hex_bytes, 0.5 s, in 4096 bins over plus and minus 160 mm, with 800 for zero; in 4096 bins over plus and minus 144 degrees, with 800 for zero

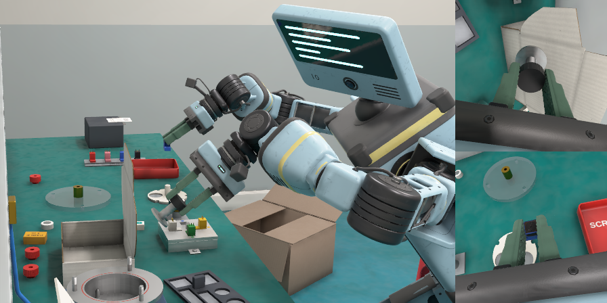R -136 516 1915, -79 59 -17, -21 0 98, 15. L -77 497 1374, -75 65 -11, -66 -74 12, 29. Base. Camera 659, 1 27 96, 100 -3 0

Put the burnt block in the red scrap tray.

6D3DD18FD7DD7DF814E9A800800800800800800FFC800800800
